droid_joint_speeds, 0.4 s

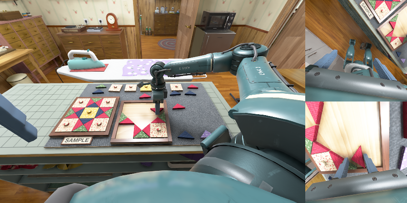R joints 95 62 -110 102 -80 77 -18, 416 -302 35, -15 11 -98, 81 -56 -18, 44. L joints 146 37 -101 120 -40 90 -101, 269 106 332, 0 0 -100, 0 -100 0, 110. Torso joints 398. Base. Head -35 43. Camera 97 -48 471, 60 -42 -68, -58 -82 0

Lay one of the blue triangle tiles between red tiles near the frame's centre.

[0.03, 0.02, -0.03, 0.09, 0.05, 0.00, 0.06, 0.60, 0.00, 0.00, 0.00, -0.01, 0.00, 0.01, 0.00, 0.00, -0.003, 0.000, 0.000, 0.000, 0.00, 0.00]
